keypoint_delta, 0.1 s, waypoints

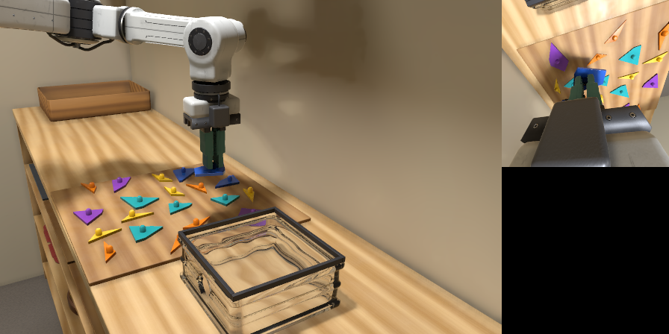R -68 296 784, 1 100 0, -89 1 -45, 11. Base. Camera 440, 1 37 93, 100 -2 0

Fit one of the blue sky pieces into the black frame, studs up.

R503496451490500489505499510 B500500500
